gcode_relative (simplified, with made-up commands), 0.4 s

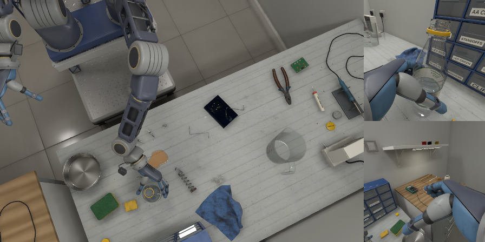R 569 -270 1200, 78 25 -57, 38 -92 11, 81, tips 13 -10 103, 18 89 104, 3 90 105, -11 90 102. L 903 -70 857, 72 -41 -56, -50 -87 0, 81, tips 13 10 103, 18 -89 104, 3 -89 105, -11 -90 102. Camera 963 17 1960, -23 12 -97, 43 91 1

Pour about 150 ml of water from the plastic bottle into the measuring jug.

T1 G91 G1 X0.0 Y0.1 Z0.0
T2 G91 G1 X0.0 Y0.1 Z0.0 A0.0 B0.0 C0.0 S77.0
T2 M100 (thumb) 0.0 -4.0 1.0
T2 M100 (index) 0.0 6.9 1.3
T2 M100 (middle) 0.0 5.0 0.0
T2 M100 (ring) 0.0 5.0 0.0
